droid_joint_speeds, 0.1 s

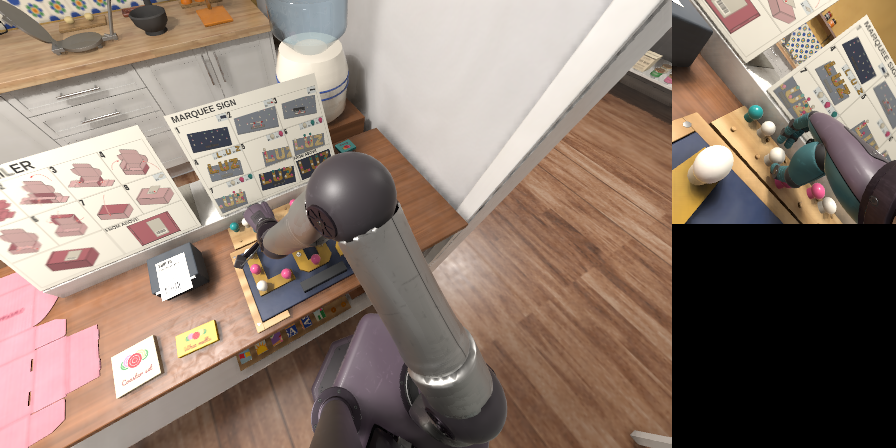R joints -68 48 8 102 31 -32 -38, 262 580 43, 31 24 -92, 32 88 34, 32, tips 15 24 125, 23 71 126, 7 70 125, -10 40 66, -21 39 60. Torso joints 688. Base. Camera 2 187 718, 46 22 -86, 44 -90 0

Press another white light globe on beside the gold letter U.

[0.00, 0.00, 0.00, 0.00, 0.00, 0.00, 0.00, 0.67, 0.000, 0.000, 0.000, 0.000, 0.000, 0.000, 0.000, 0.000, 0.000, 0.000, 0.000, 0.000, 0.000, 0.000, 0.000, 0.000, 0.000, 0.000, 0.00]
